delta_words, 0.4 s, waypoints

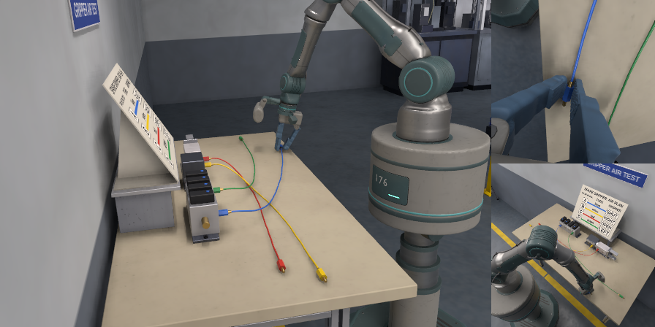R 106 539 1686, -21 98 0, -98 -21 1, 12. Base. Camera 554, -1 33 94, 100 4 0

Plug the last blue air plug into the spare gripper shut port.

R left 20 up 48 near 17 ccw 16 close 12 B500500500
